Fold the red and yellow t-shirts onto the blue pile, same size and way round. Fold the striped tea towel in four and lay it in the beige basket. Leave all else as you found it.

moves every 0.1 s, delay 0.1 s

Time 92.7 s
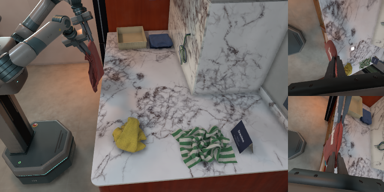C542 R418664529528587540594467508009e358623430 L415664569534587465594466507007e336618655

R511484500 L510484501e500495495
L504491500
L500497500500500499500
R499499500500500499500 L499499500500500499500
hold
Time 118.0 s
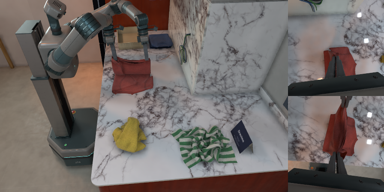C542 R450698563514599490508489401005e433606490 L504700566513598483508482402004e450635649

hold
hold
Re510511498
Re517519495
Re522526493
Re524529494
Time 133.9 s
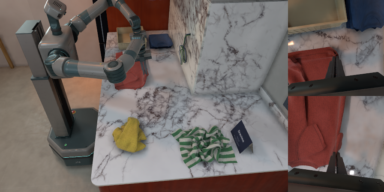C542 R499725560520598502598480508005e459663477 L492728643522598502597478508003e426639707

R471496497501500489500 L475497499501500489500e485492511
R470500497501500489500 L475501498501500488500
R471503497501500489500 L475503498501500488500
R472508498500500488500 L476507498501501487500
R475513498500500487500 L478511498501500487500
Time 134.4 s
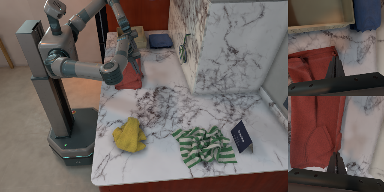C542 R487724559536593503593463507004e457662472 L481728642539592503592461508003e420637712

R479518499500500487500 L481515498501500487500
R483521499501500487500 L485518498501500487500
R488520499501500489500 L490517499501500488500
R493517499501500491500 L494513499500500490500
R496510500e503508502 L497507499
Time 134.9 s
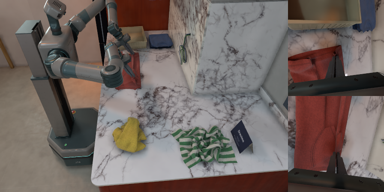C542 R479732558553585504584447507004e458668472 L475735642555583505583445507003e422643714

Re501502502 L498503499500500497500
Le502500498
hold
hold
hold
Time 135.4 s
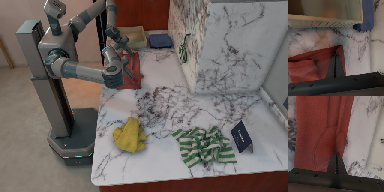C542 R479734558555583504583444507004e458668473 L474736641558581505581441507003e423644713

hold
R498499499500500503516 L498499500500500504517
R496498499500500508500 L496498500500500508500
R492498499499500514500 L493498500499500515500
R488498499499500519500 L490498499498500520500
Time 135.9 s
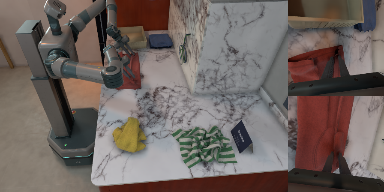C542 R478734558549587504587451507020e458667472 L473736642552586505585448507020e422642713

R485499499498500521500 L486499498498500523500
R482499499499500522500 L483500498498500523500
R480500498499500521500 L480501497498500523500
R478500498499500520500 L478500497498500522500e503496495
R476499498499500518500 L476499497498500520500
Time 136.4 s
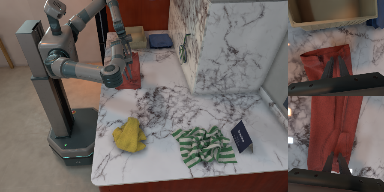C542 R471734557519598501598480508020e457666472 L467737641520598502598480508020e421638711

R476498499499500516500 L477497498498500517500
R481492501499500512500 L483492499499500512500
R486485504499500508500 L491485500500500508500
R491471509499500505500 L499472502500500505500
R493460513500500503500 L504461503500500503500e492486499
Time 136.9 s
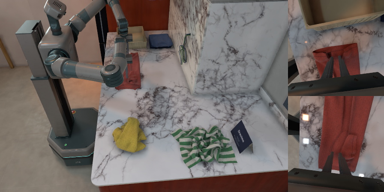C542 R464730558502600500600498508020e458664474 L461732641502600500600498508020e421636711

R494457515500500502500 L506457504500500502500e490484499
R496461513 L506462504500500502500e492486498
R497475508500500501500 L505475502
hold
hold
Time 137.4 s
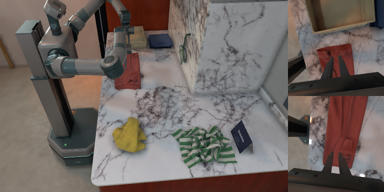C542 R462716563500600500600500508020e458656479 L463719642500600500600500508020e417631711

hold
R499499500
hold
R498499505500502500520 L501499501500502500520
R495499512501506499500e503494511 L505499503500505500500
R491499524501511498500 L510499505500510500500
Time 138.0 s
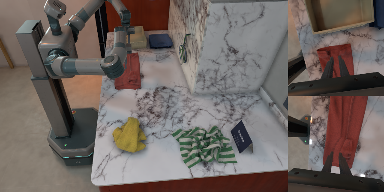C542 R462716564500600500600500507041e459655480 L464719642500600500600500507036e417632711

R487499535502516497500 L515499508500515500500
R484500543502520497500 L517500509500519500500
R484500546502522496500 L519499509500520499500
R484499547502523496500 L518499509500521499500e506509500
R484499546503523496500 L517499508500521499500e506508499
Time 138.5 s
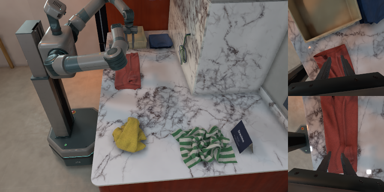C542 R457716580505600501598495480040e463649497 L471719646500600500599500483040e419636711

R485499545503523496500 L516499507500521500500e506507499
R486499544503523496500 L515499506500521500500
R487499544503523497500 L513499506500521500500
R487499543503523497500 L511499506500521499500
R488499542503523496500e495485548 L508499505500520499500
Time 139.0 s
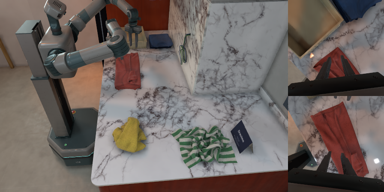C542 R451716600511599502585491448040e463643518 L478719649499600500588500453040e421639712

R489499541503522496500 L506499504500521499500
R490499541503522496500 L504499503500521499500
R491499540503521496500 L502499502499521499500e501506502
R492501539502521496500 L501501502499522499500
R493503538502520497500 L499503502498522499500
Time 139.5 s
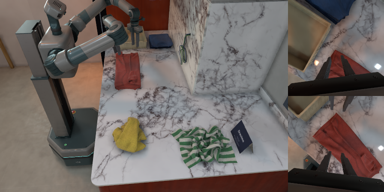C542 R447716618517599500563489423040e459637539 L480719651500600499569499428040e422642713

R493506537501520497500 L499506501497523498500
R493508537501519497500 L499509501496523498500
R493510536501519497500 L499511501496523498500e497514510
R494512535501519496500 L498513501496522498500
R495513534501519496500 L497515500496522498500
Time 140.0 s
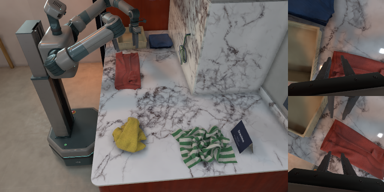C542 R444719634521598495537488408040e453637560 L480722652501600494541494409040e420647717

R495514534501519496500e483508543 L497516499496523498500
R495513531501518497500e484509538 L498515500497521498500
R496511524501515498500e488511530 L498512500497517499500
R497507516501510498500e495513518 L498508499498512499500
R498504507501505499500
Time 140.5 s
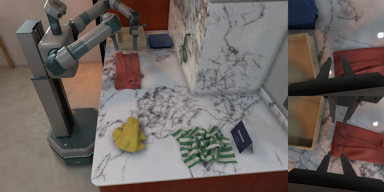C542 R442725648523597489511487401040e447641575 L480729653501599488511488401040e419653720

R499501502
hold
L499499499
hold
hold
hold
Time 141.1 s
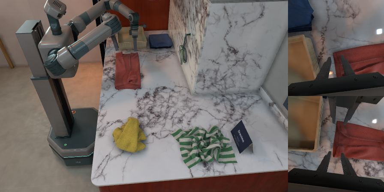C542 R442726649523597490508487401040e447642575 L480730652501599488508488401040e419654721

R499499498 L499499499
hold
R499499498
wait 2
R500503498 L499502499
R500508498 L499505498
R501514497 L499510497
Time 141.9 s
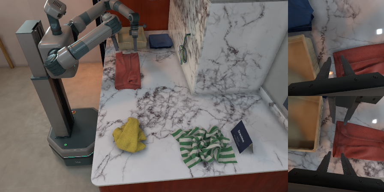C542 R442727648523597490508487401040e448643575 L479731652501599488508488401040e419654721

R501519497 L500514496
R502522496 L499516496
R501523496 L499517496
R501519496 L499514497
R500515497 L499511497e504502497
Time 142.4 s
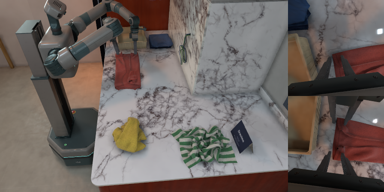C542 R443736647523597489508487401040e450648576 L480738651501599488508488401040e421657720

R500508498 Le503502498
hold
hold
hold
R499500499500500500494 L499500499500500500494
hold
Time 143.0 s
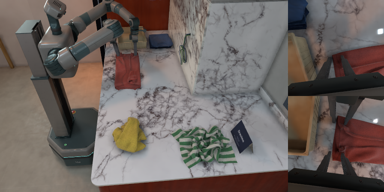C542 R443738647523597490508488401040e450649576 L480739651501599488508488401040e421657720

R499500499500500500494 L499500499500500500494
R500500499500500500494 L499500499
R500500499500500500494 L499500499500500500494
R499500499500500500494
R499500499500500500494 L499500499500500500494
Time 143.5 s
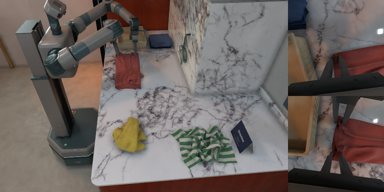C542 R443739647523597489508487401023e450649576 L480739651501599488508488401022e422658720

R499500499501500500494
R499500499501500500494 L499500500500500500494
R499500499501500500494
R499500500500500500495 L499500500500500500496
hold
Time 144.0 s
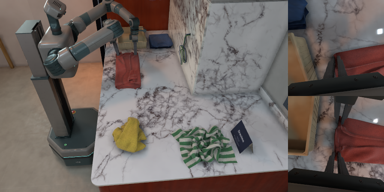C542 R443738647523597490508488401008e450649575 L480739651501599487508487401006e421658720

R499500500500500500497 L499500499501500500497
hold
R499500499500500500497
L499500499500500500500
hold
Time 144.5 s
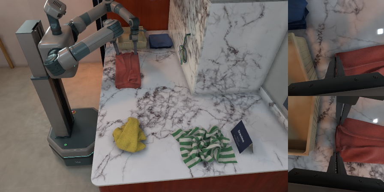C542 R443738647523597489508487401003e450649576 L480739651501599488508488401004e421658720

R500500499501500500504 L499500499500500500504
hold
hold
hold
hold
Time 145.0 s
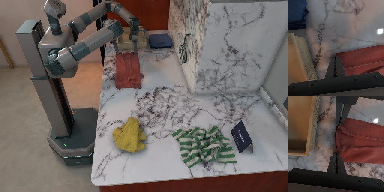C542 R443738647523597490508488401003e450649575 L480739651501599488508488401005e421658720

hold
R499491498501500500490 L499491498501500500490
R499481496 L500481497502500500500
R500468493503500501500 L500467493503500500500e504482490
R500458489504500501500e503477478 L500456490504500500500e505474485
R500454484505500502500e505475470 L500451485506500500500e508470480
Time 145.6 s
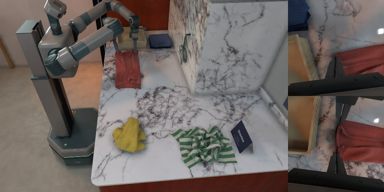C542 R444730646522597493508491401003e451644571 L480730649501600490508490401004e422652718

R500453480506500502500e506475466 L500451481507500501500e511469476
R500454475506500503500e508478459 L500454475507500501500e515469470
R501456470506500503500 L501456470507500501500e517469464
R502459465506500503500 L502459465507500501500e518470460
R502462461507500503500 L502461461507500500500
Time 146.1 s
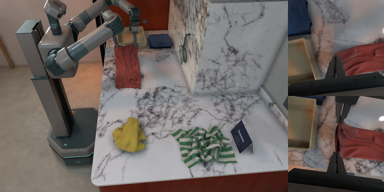C542 R444711635519598502508500400003e454634553 L481711639500600500508500400004e428638705

R502466459507500503500 L502466458508500500500
R502470457508500502500 L502470457508500500500
R502474455508500502500 L502474454509500501500e520478444
R502478454508500502500 L502478454508500501500e518479442
R502483458507500502500 L501483458508500500500
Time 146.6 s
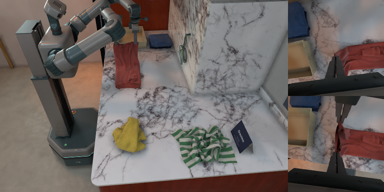C542 R446698617516598514508513401003e457630526 L482698621498599512508512401004e436627683

R501489466505500502500 L501488466506500500500
R500494479 L500493479
hold
hold
hold
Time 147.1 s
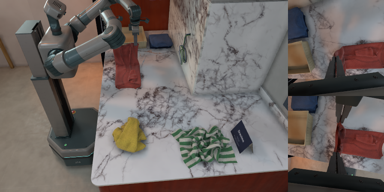C542 R447695608514597518508517402003e458631514 L483695612498598517508517402004e439624672

hold
hold
R499499499
B500493500
B500479500
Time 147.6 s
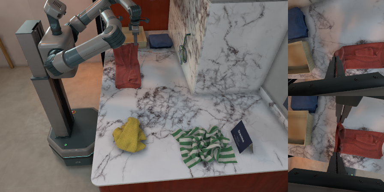C542 R447695608514597518508517402003e458631513 L483695611498599517508517402004e439625671

B500464500
B500453500
R499498494502500500500 B500448499
R499499499 B499449499
B499458500
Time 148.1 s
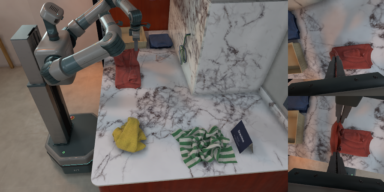C542 R449695581514597519508518402003e460631488 L485695585498598518508518402004e441624647

B500472500
B500488500
hold
hold
hold
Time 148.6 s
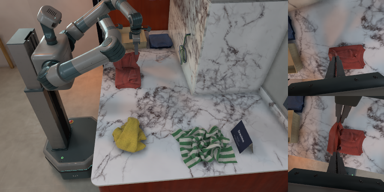C542 R449695576514597518508517402003e460631482 L485696580498599517508517402004e441625640

hold
hold
hold
hold
hold
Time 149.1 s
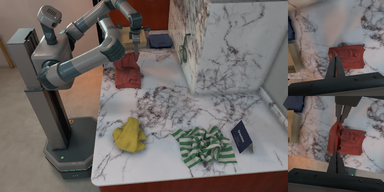C542 R449695575514597519508518402003e460631481 L485695579498598517508517402004e441625640

hold
R500504492503500500500 L499503492503500500500
R500509484506500501500 L500509484505500500500
R501517473510500501500 L502517473509500500500
R503523466513500502500 L503523465512500499500
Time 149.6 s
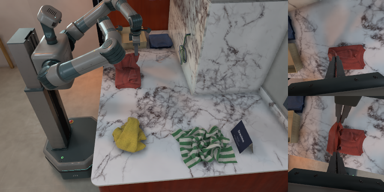C542 R450698572513596524508523403003e461635473 L486698575498598522508522403004e444625633

R503528463515500502500 L503528462514501499500e517510437
R502531463515499503500 L502530462514501499500e515513434
R501532464515499503500 L502532464513501499500e514517435
R501534467514499503500 L502533467513501499500e512522437
R502536469514499503500 L502536469513501499500e511528438
